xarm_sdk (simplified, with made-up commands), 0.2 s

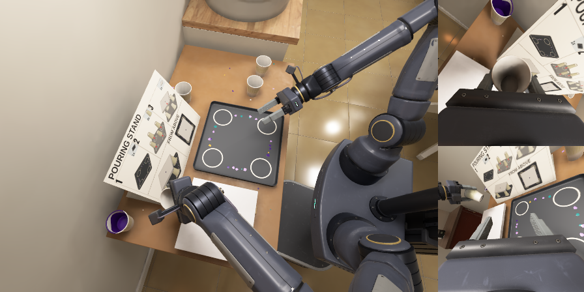R 467 -121 219, 64 60 -48, 28 -77 -57, 84. L 631 248 202, 50 -3 -86, 58 -72 37, 63. Base. Camera 471 313 838, 14 -39 -91, -93 -37 2
right.set_servo_cartesian([466.8, -121.4, 218.9, -130.3, -41.4, -17.8])
right.set_gripper_position(649)
left.set_servo_cartesian([630.6, 247.9, 202.3, 157.1, -20.3, 47.3])
left.set_gripper_position(486)
base.move(0.0, 0.0, 0.0)

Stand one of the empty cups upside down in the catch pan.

right.set_servo_cartesian([465.3, -107.2, 226.6, -121.5, -35.2, -26.3])
left.set_servo_cartesian([610.8, 213.4, 216.7, 155.2, -11.4, 51.7])
left.set_gripper_position(471)
base.move(0.1, -0.2, 0.0)
